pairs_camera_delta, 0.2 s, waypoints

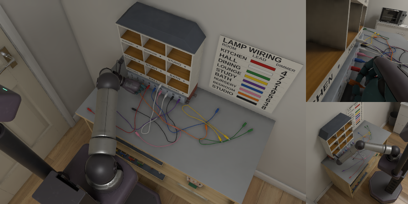R -63 -88 1602, 48 17 86, 79 35 -50, 1, tips 18 35 106, 19 56 107, 6 46 63, -10 43 56, -22 42 51. Base. Camera 1327, -5 -52 -85

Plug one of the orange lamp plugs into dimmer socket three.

position x=-1 y=-4 z=-6 rotation rx=+0.0 ry=+0.1 rz=+0.2 grip=-1 thumb thumb_x=+3 thumb_y=+19 thumb_z=-11 index index_x=+4 index_y=-17 index_z=-12 middle middle_x=+0 middle_y=-1 middle_z=+0 ring ring_x=+0 ring_y=-1 ring_z=+0 little little_x=+0 little_y=+0 little_z=+0 | base forward=+0 left=+0 turn_left=+0.0
